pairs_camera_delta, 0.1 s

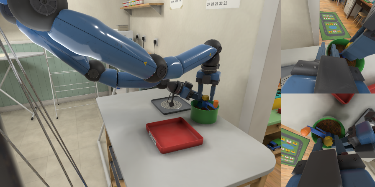R 304 16 879, 2 92 39, -87 -17 46, 43. L 307 23 948, 92 36 17, 2 39 -92, 22. Base. Camera 476, -2 -92 -39

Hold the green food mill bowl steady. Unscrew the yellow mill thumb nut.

R: position x=+0 y=+0 z=+0 grip=-40 | L: position x=+0 y=+0 z=+1 grip=-22 | base forward=+0 left=+0 turn_left=+0.0
